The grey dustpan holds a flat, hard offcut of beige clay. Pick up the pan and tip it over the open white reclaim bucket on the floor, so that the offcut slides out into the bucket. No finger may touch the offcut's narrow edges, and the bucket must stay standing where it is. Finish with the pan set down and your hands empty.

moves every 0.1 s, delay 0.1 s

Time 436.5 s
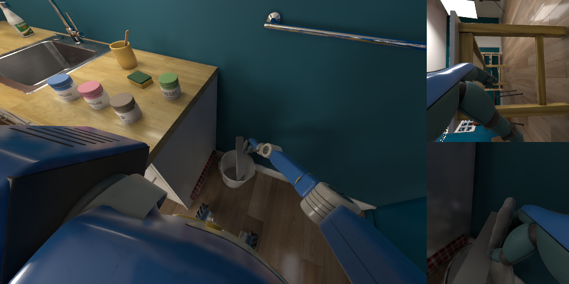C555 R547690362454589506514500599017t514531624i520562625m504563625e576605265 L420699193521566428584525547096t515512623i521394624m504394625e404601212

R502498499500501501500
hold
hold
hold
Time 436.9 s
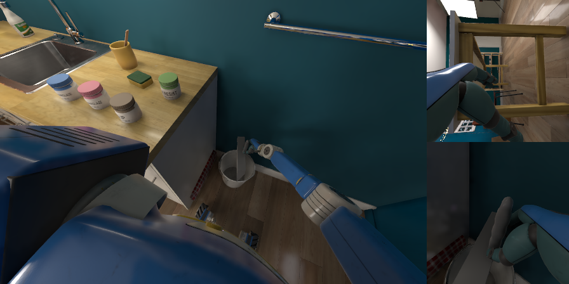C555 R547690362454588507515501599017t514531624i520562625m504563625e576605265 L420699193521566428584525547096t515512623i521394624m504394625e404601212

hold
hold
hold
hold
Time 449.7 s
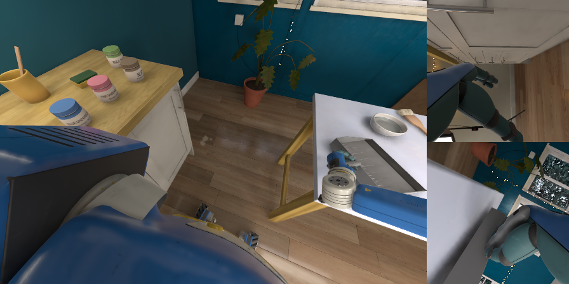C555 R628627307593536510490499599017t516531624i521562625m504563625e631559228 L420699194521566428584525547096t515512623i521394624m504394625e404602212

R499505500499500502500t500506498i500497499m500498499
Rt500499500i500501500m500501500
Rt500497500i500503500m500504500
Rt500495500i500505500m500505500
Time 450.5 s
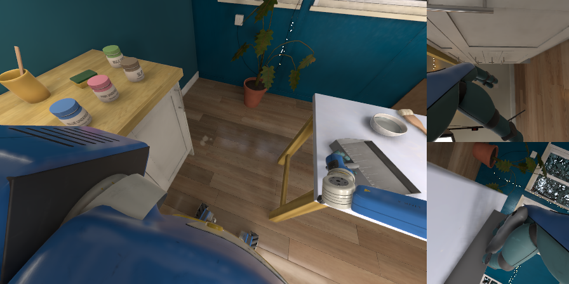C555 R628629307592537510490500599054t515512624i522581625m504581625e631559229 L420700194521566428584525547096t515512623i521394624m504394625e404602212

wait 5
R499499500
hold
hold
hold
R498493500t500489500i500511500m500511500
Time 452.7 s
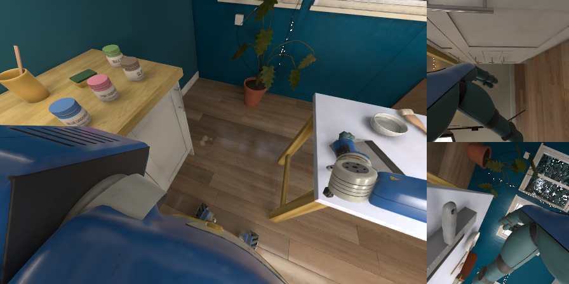C555 R617603306592537510490500599096t515487623i522606624m504606625e632547228 L420699194521566428584525547096t515512623i521394624m504394625e404601212

hold
hold
hold
hold
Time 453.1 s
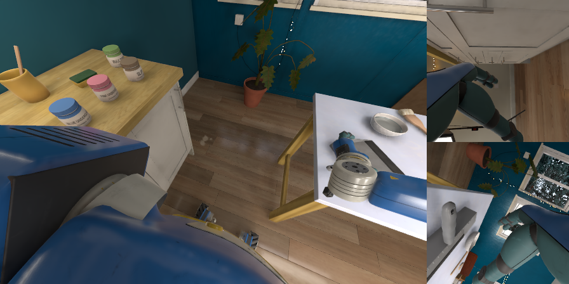C555 R617603306592537510490500599096t515487623i522606624m504606625e632547228 L420699194521566428584525547096t515512623i521394624m504394625e404601212

hold
hold
hold
hold
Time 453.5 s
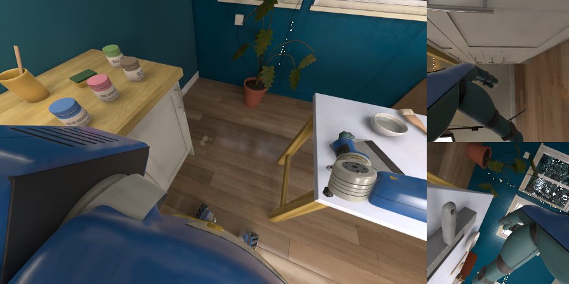C555 R617603306592537510490500599096t515487623i522606624m504606625e632547229 L420699194521566428584525547096t515512623i521394624m504394625e404601212

done
